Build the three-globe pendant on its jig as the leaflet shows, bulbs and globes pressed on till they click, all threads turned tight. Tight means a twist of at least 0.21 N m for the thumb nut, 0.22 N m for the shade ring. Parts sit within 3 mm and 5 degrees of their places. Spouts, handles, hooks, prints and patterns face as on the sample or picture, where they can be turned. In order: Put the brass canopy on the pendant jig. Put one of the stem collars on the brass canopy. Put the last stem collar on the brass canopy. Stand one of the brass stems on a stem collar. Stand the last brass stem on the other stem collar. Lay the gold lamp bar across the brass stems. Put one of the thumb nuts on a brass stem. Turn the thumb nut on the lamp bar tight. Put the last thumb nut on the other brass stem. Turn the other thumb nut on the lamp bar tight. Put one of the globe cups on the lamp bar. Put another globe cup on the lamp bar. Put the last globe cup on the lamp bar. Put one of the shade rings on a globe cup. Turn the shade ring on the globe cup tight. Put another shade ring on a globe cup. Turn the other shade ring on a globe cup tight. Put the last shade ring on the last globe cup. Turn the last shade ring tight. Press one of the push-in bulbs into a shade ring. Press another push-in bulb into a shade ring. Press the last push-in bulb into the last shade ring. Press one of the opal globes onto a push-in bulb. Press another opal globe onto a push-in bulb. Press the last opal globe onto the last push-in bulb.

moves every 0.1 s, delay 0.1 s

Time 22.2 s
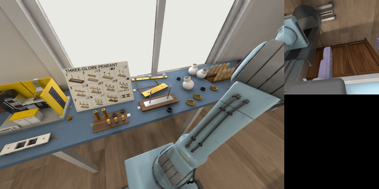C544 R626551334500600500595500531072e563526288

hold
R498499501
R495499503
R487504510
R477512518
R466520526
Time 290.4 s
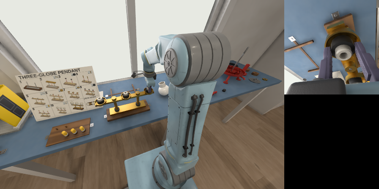C544 R511603370500600500495500400038e525523295

R506500498500552500500
R506500497500553500500
R505500496500552500500
R504500495500552500500
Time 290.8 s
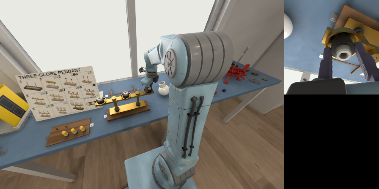C544 R514603368500600500426500433038e525522293

R502500494500550500500
R501500495500543500500
R500500496500534500500
R500500498500522500500
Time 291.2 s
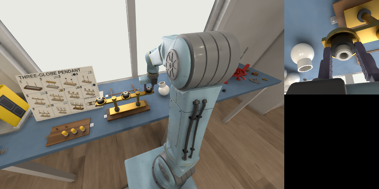C544 R515603365500600500400500490038e525522290

R499500500500509500500
hold
hold
R500500500
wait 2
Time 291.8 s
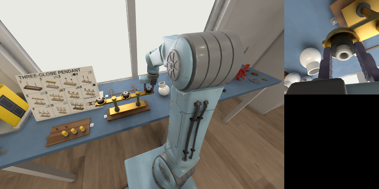C544 R515603365499600500400499499038e525522290

hold
hold
R500500501500500500510
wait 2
R499500501
R500500502500494500500
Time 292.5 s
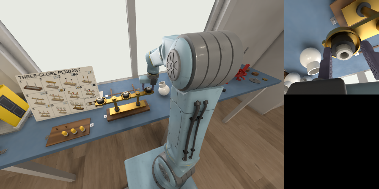C544 R515603365500600500400500499048e525522290

R502499504500484500500
R502499506500471500500
R499500508500459500500
R496500509500452500500
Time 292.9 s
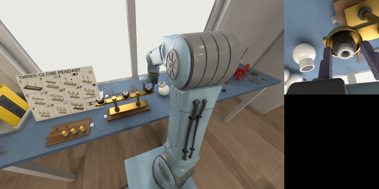C544 R516603367500600500406500467048e525522292

R494500508500450500500
R493500506500450500500
R491500505500449500500
R490500504500447500500
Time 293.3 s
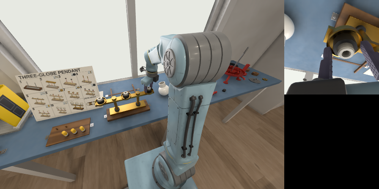C544 R513603370500600500453500411048e525523295

R490500502500447500500
R490500499500447500500
R490500497500447500500
R490500495500447500500
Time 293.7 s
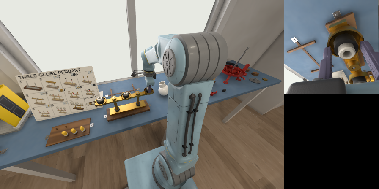C544 R509603371500600500531500405048e525523296

R491500494500447500500
R493500492500447500500
R495500491500447500500
R497499490500448500500
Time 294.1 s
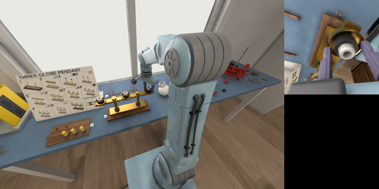C544 R505603368500600500590500456048e526523294

R499500489500448500500
R501500489500448500500
R503500491500450500500
R505500492500450500500
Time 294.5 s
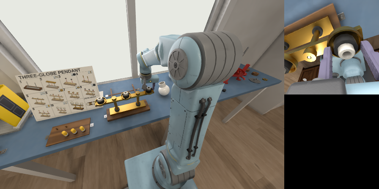C544 R505603363500600500595500532048e528522290

R505500493500453500500
R506499495500460500500
R506500498500469500500
R504500500500483500500
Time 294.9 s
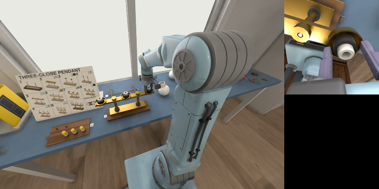C544 R507603361500600500557500582048e529521288

R502500501500495500470
hold
hold
hold
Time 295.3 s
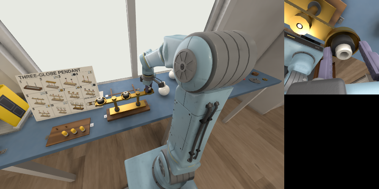C544 R508603361500600500549500587039e529521288

hold
hold
R500500501500502500500
R498500502500514500500
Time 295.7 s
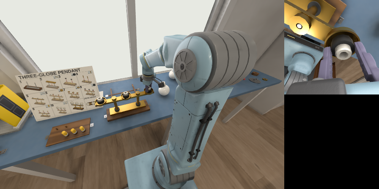C544 R508603361500600500549500587038e529521288

R496500503500528500500
R496500505500539500500
R495500506500546500500
R496500508500549500500
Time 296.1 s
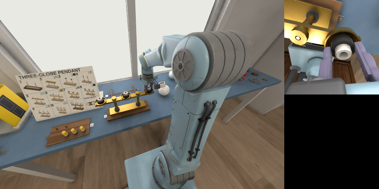C544 R507603362500600500582500557038e528522290

R498500508500550500500
R499500509500551500500
R501500509500551499500
R502500508500552499500
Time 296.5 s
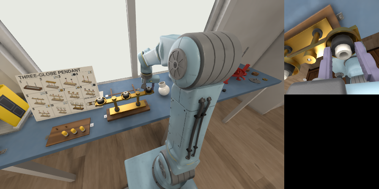C544 R506603366499600500599500485038e526522293

R504500508500553499500
R505500507500554499500
R506500506500554499500
R507500505500554500500
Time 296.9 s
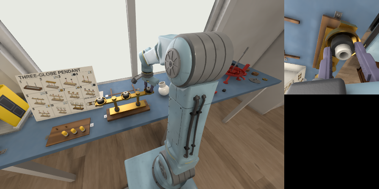C544 R508603369500600500558500419038e525523295

R508500503500553500500
R508500501500553500500
R508500500500554500500
R507500498500553500500
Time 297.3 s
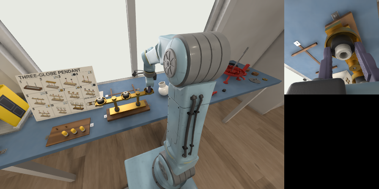C544 R512603370500600500482500402038e525523294

R506500497500550500500
R505500497500544500500
R503500497500534500500
R501500499500519500500
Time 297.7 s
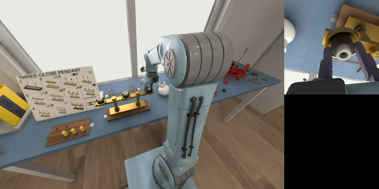C544 R514603368500600500423500436038e525522293

hold
hold
hold
R500500500500500500500
hold
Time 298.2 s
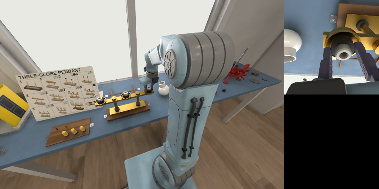C544 R515603367500600500417500444038e525522292

hold
hold
R500500500500500500511
hold
hold
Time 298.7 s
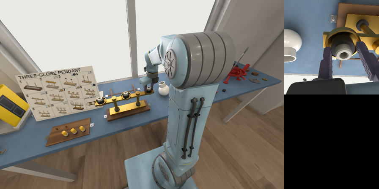C544 R515603367500600500417500444049e525522292

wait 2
R501500501
R502499502
R503499502
hold
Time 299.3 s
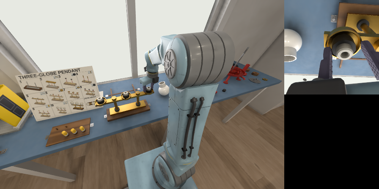C544 R515603368500600500417500444049e525522293

hold
hold
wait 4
R501493500
R499484499500499500500
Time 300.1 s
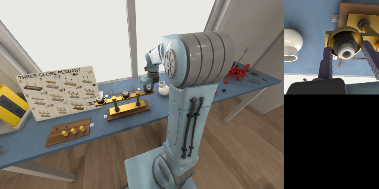C544 R516602368500600500417500444049e525522292

R492475496500494500500
R482471491500487500500
R466475483500479500500
R453481476500472500500
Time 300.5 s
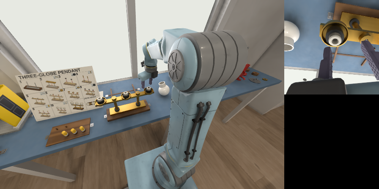C544 R507590364500600500429500429049e526521287

R446489472500467500500
R444495471500464500500
R443501471500461500500
R444505472499460500500
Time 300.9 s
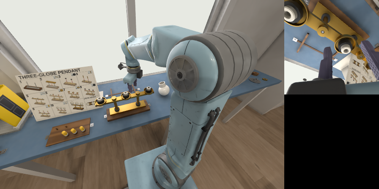C544 R483588352500600500476500403049e524521283

R444508471499458500500
R443510471500457501478
R445512472500457501500
R445515472500456500500
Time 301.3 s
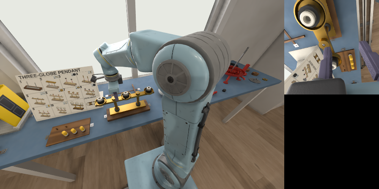C544 R459592340500600500539500408034e516522285

R445518472500457500500
R446520472499458500500
R447523473499460500500
R449526474500462501500
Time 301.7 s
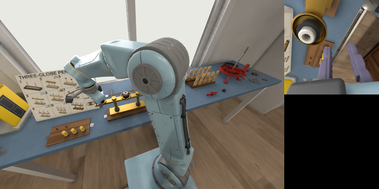C544 R435601328501600499586499449027e504526291

R450529474500464501500
R453531475500467501500
R458535479500473500500
R466535483500479500500
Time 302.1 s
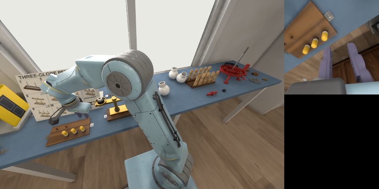C544 R415614317501600500600499497027e487534296

R479529490500488501500
R491520495
R498509499
R500503500500500500500
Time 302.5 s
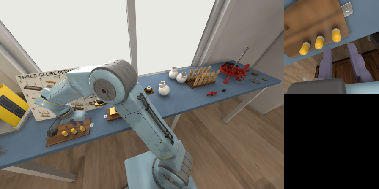C544 R409624314500600500600500508027e481539298

hold
hold
R500505500
R499512500
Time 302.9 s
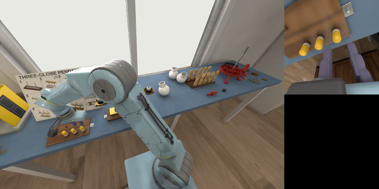C544 R409624314500600500600500508027e481539298

R499522500
R500527500
R500523500
R500516500
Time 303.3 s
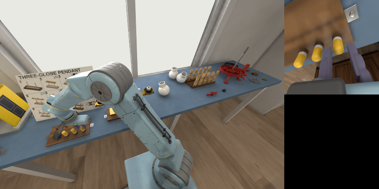C544 R409634314500600500600500508027e477542300

R502507500
R503502500
hold
hold
